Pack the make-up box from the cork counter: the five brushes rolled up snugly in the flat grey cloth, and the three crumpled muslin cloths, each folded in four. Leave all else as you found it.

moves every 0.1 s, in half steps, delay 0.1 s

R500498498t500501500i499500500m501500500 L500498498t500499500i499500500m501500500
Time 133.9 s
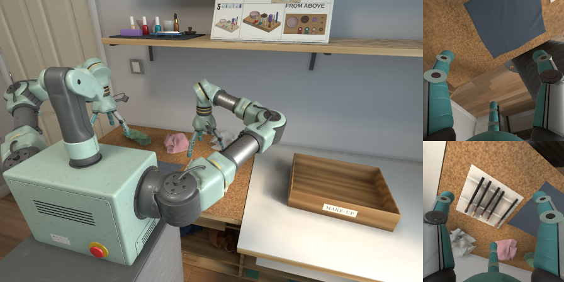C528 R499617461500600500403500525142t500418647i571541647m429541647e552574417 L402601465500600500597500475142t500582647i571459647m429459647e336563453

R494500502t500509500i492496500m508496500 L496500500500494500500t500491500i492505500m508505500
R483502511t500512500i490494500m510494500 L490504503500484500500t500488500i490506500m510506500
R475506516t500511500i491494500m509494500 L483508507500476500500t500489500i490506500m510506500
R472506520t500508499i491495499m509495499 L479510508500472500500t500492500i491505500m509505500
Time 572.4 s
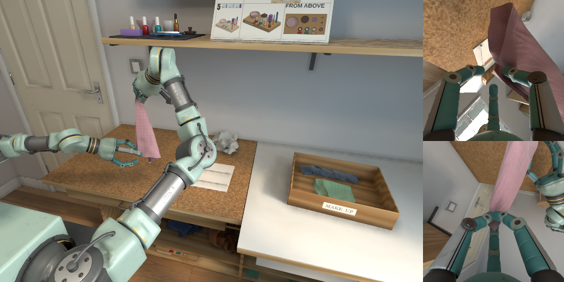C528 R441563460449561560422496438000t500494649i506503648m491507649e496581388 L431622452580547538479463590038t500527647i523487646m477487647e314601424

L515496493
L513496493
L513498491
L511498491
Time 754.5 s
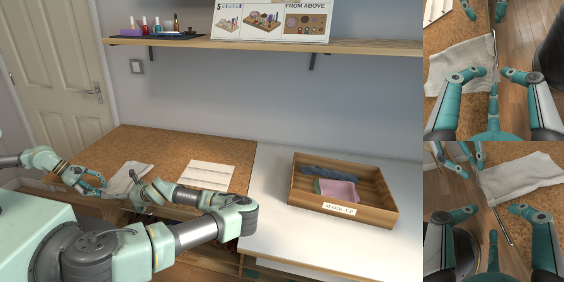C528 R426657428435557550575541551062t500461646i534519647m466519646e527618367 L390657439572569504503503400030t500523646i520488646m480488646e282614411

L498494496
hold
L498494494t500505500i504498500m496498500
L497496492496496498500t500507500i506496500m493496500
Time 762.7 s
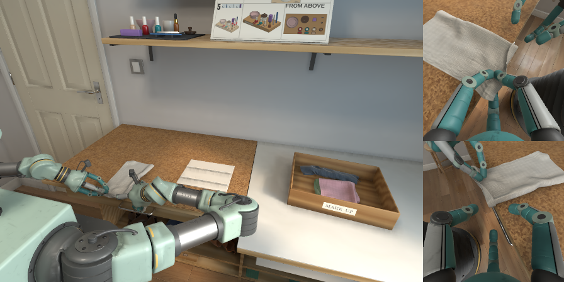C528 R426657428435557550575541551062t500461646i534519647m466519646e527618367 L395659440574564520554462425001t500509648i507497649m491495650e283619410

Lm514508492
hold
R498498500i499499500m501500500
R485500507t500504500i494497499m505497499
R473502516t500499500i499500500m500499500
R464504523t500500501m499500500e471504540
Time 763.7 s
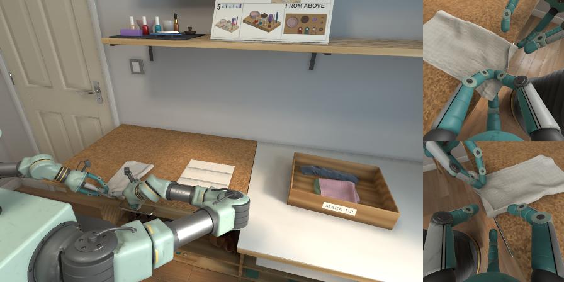C528 R419658433435557550575541551060t500462646i532519647m467519646e522619374 L394659440574564520554462425001t500508648i507498648m492495650e283619410

R469498514
R471498512
R473496512
R479496508
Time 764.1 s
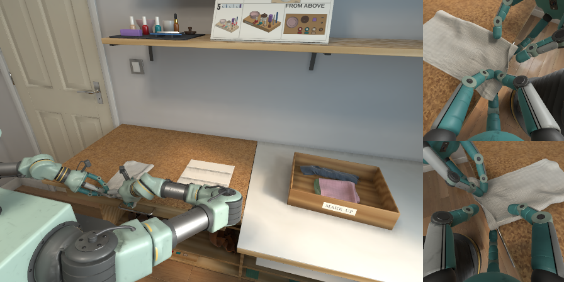C528 R414659436435557550575541551060t500462646i533519647m467519646e517621379 L394659440574564520554462425001t500508648i507498648m492495650e283619410

R484496505t500503500i498499500m503499500
R492496499500500498500i495497499m504498500
R498494498500502498500i497498500m502499500
R502494496500504498500m501499500
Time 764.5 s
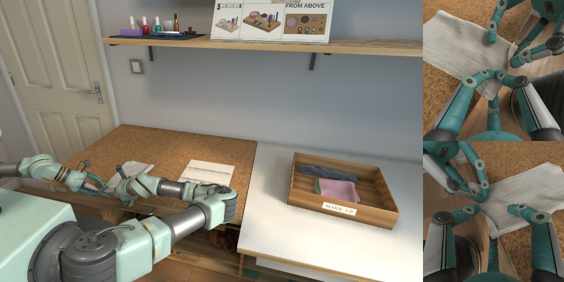C528 R411658437435558550576541551056t500464646i531518646m469518646e514621382 L394659440574564520554462425001t500508648i507498648m492495650e283619410

R502494496498504498500t500505499i495497499m506497499
R502496494498504498500t500504500i496498500m504498500
R502496496498504498500t500504500i496498500
R504498496498504498500t500503501i497498501m503498501
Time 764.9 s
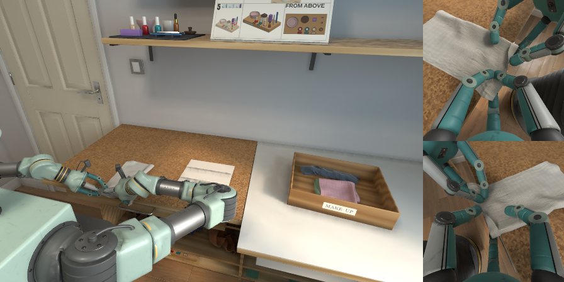C528 R411658437437559551577541549046t500468646i527515646m473516646e514621383 L394659440574564520554462425001t500508648i507498648m492495650e283619410

R504496496498504498500t500504501i497498501
R504496494498504498500t500504500i496498500m504498500
R504498494498504498500t500505500i495497500m505497500
R504498496498504498500t500505500i495497500
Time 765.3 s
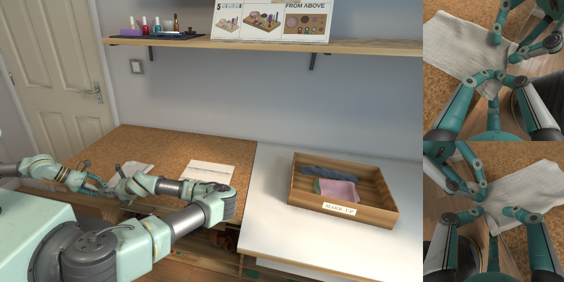C528 R412658436439560551579540547039t500472647i523513647m476514647e514620383 L394659440574564520554462425001t500508648i507498648m492495650e283619410

R504498496498504498500t500505500i495497500m504498500
R502498496498504498500t500505500i496498500m505497500
R502498494498504498500t500505500i495497500
R504498494498504498500t500505500m505497500
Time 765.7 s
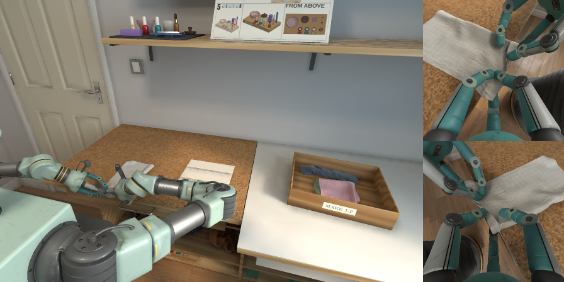C528 R412658436441562552581540544025t500479647i517510647m482510647e513620383 L394659440574564520554462425001t500508648i507498648m492495650e283619410

R504498496498504498500t500502499i497498499m503499499
R504498496498504498500t500506497i492495496m508495496
R504500496498504498500t500510496i487493493m512493494
R504500496498504498500t500510496i487493493m512493493
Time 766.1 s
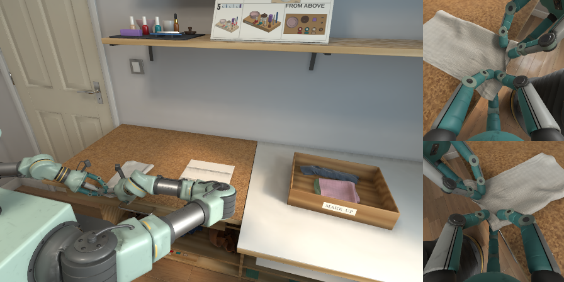C528 R413658436443563553582539542015t500484645i512507646m486508646e513619384 L394659440574564520554462425001t500508648i507498648m492495650e283619410

R504500496500504498500m509495495
Rm509495495
hold
Li489504494m515509492
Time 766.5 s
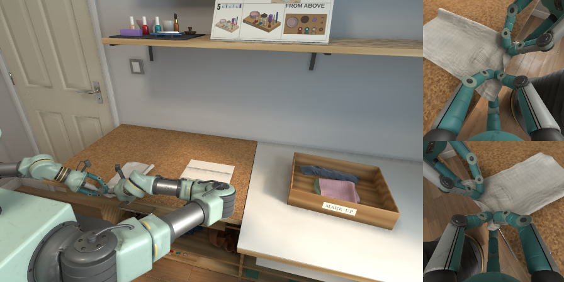C528 R413658436445564554583538540005t500488644i508503644m490505644e513620384 L395659440574564520554462425001t500508648i507498648m492495650e283619410

Lt500490495i487505492m517510490
Lt500489494i486506491m518511489
Lt500488494i485506491m519511488
Lt500487493i484507490m521512487
Lt500485493i482508489m522513486
hold
Lt500486492
Rt500506497 Lt500486492
R502496498498502500500 L500496498
R502488498496506502500 L500488498496498500500
R502480498492510505500 L500478498492494499500
R502470498489512507500 L502470500488492501500
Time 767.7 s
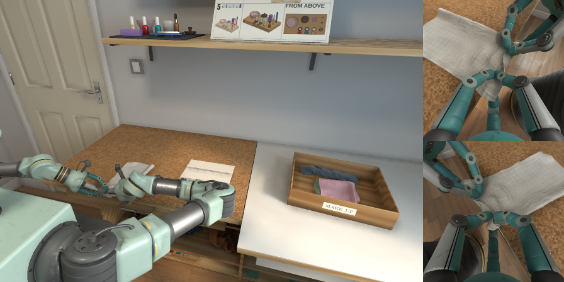C528 R414658436446564554584539538005t500488644i508503644m490505644e513619384 L395659440574564520554461426000t500508648i506499648m492495650e283619410

R502466498487512509500 L502464502486492501500
R502460500487514509500 L504460504486492501500
R502458500487514509500 L504458504486492499500
R504454502487514509500 L504454504488492499500
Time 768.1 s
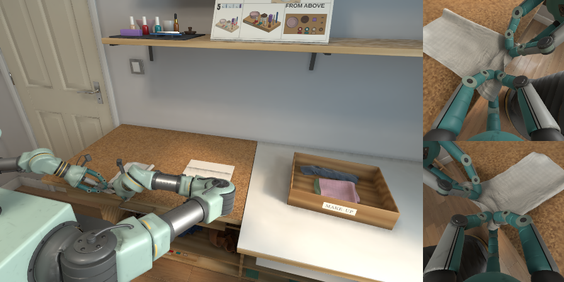C528 R414652436447566553584546527005t500489644i508503644m490505644e512616385 L395653441573566519558455432000t500508648i506499648m492495650e284615412

R504452502487514509500 L504452504488492501500
R506448504483516511500e499466508 L506448506484490501500e515470517
R508444507481520513500e497462508 L509444511480486501500
R511438511479524514500 L513438515478484500500
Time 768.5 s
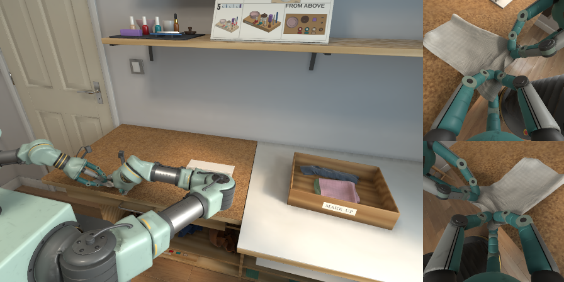C528 R414645437447567552584552517005t500489644i508503644m490505644e512612386 L395646442572567517561450439000t500508648i506499648m492495650e285612414

R513434515479524514500 L515432519476484500500
R517428519479524514500 L518426521476486500500
R519426519479524514500 L520424524478486500500
R522422522479524516500 L522422526478484500500
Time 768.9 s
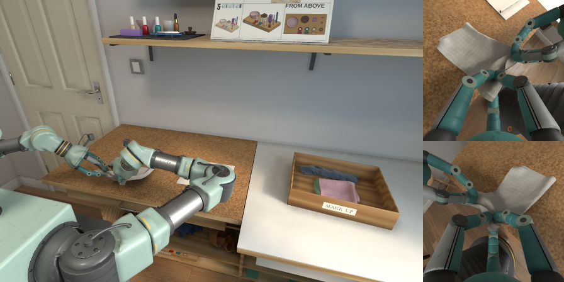C528 R417633440449570551579561496004t500489644i508503644m491505644e512603387 L398633446570570513567441454000t500508648i506499648m492495650e291605420

R522422522479524516500 L524422526478484500500
R524420524479524514500 L526420528478484500500
R526418526479524514500 L528418528478486498500
R528416528479524514500 L530416532478486498500
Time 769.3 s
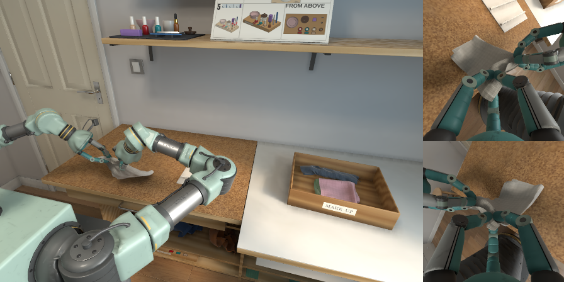C528 R421620444450571549571566476003t500490643i508502644m491504643e511596388 L402620451569572510571436469000t500508648i506499648m492495650e299598425

R530414528479522514500 L532414532478486498500
R532412528479522514500 L536412535478486500500
R534412529479522514500 L536412535480484501500
R534414529479524514500 L536414533480484501500
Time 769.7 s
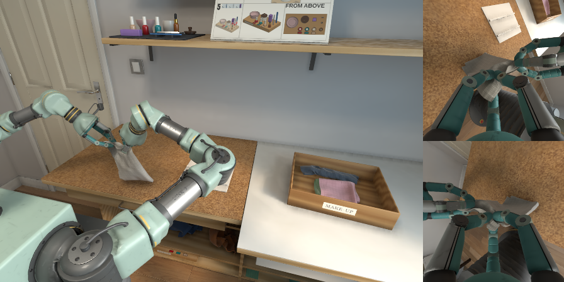C528 R426605450450573546560568458003t500490643i508502644m491504643e510588388 L408606457569572506572433484000t500508648i506499648m492495650e309589429

R534418529481522513500 L534416531480486501500
R532420524485518511500 L532420526484488499500
R530422522489514507500 L532424524488492499500
R531426520492510505500 L531426520492494499500
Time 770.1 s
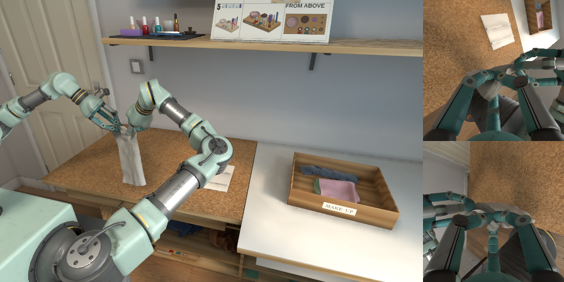C528 R432591455450574544549566444003t500490643i508502644m491505643e507579388 L413591463568573503573432498000t500508648i506499648m492495650e319580431

R529428518494510504500 L531428520494494500500
R529430516494508506500 L529430518494494500500
R527432516494508506500 L529432518494494500500
R527434514494508506500 L527434514492494499500
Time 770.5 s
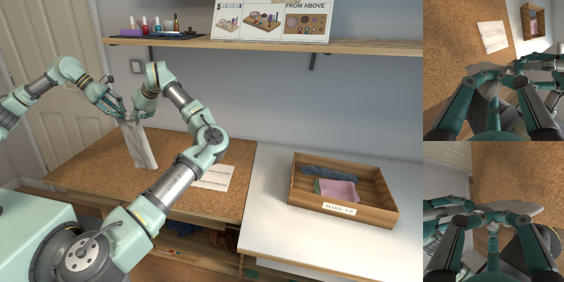C528 R436581458450575543545565439003t500490643i508502644m491505643e505573387 L418581466568573502573432503000t500508648i506499648m492495650e327573431

R527440512494508504500 L525438512492494499500
R518458507496506504500 L518456507
R508476503
R502492498
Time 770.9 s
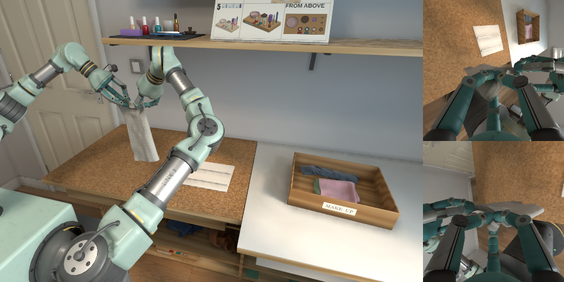C528 R441571461450575542540564434003t500490643i508502644m491505643e501566387 L423571469568573501573432508000t500508648i506499648m492495650e337565430

hold
hold
L500498496
hold
